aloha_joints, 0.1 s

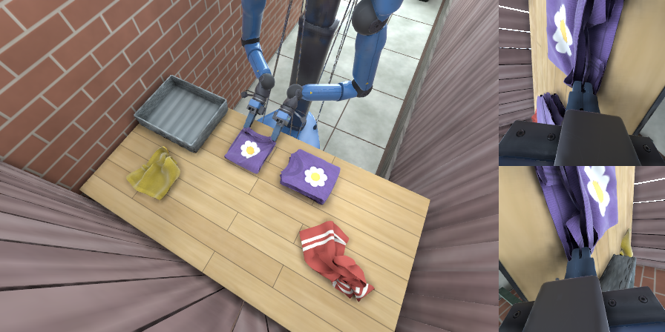R joints -44 -27 127 -43 -59 -37, 403 -86 34, 85 0 -53, 53 0 85, 2. L joints -51 -24 125 -46 -65 -33, 399 57 35, 85 0 -53, -53 0 -85, 4. Torso joints 612. Base. Camera 938 271 977, -34 -23 -91, -50 86 -3
[-0.884, -0.419, 2.183, -0.809, -1.132, -0.579, 0.04, -0.770, -0.476, 2.215, -0.756, -1.034, -0.650, 0.02, 0.612, 0.000, 0.000, 0.000]

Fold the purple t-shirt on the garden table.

[-0.898, -0.429, 2.183, -0.820, -1.135, -0.561, 0.06, -0.774, -0.488, 2.214, -0.765, -1.027, -0.635, 0.00, 0.612, 0.000, 0.000, 0.000]
